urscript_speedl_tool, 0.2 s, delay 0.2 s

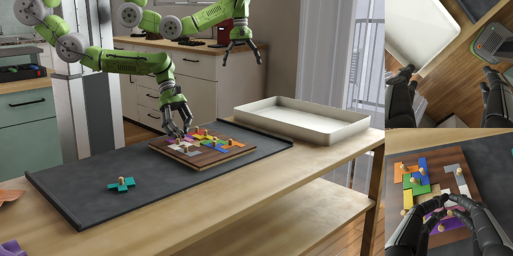R -47 425 1207, 27 80 -53, -89 -1 -45, 0, tips 18 -6 146, 18 7 146, -18 15 147, -18 -10 148. L 205 268 1656, 3 99 -12, -100 4 6, 126, tips 18 74 147, 18 -74 147, -18 -74 147, -18 74 147. Base. Camera 484, -1 32 95, 100 2 0

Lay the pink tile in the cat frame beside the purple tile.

speedl(in_tool([-0.002, 0.000, 0.002, 0.02, -0.02, 0.01]), a=5) # right
rq_move(255) # right
set_thumb([0.000, 0.000, 0.000]) # right
set_index([0.000, 0.000, 0.000]) # right
set_middle([0.000, 0.000, 0.000]) # right
set_ring([0.000, 0.000, 0.000]) # right
speedl(in_tool([0.000, 0.000, 0.000, 0.00, 0.00, 0.00]), a=5) # left
rq_move(0) # left
set_thumb([0.000, 0.000, 0.000]) # left
set_index([0.000, 0.000, 0.000]) # left
set_middle([0.000, 0.000, 0.000]) # left
set_ring([0.000, 0.000, 0.000]) # left
set_base([0.000, 0.000, 0.00])
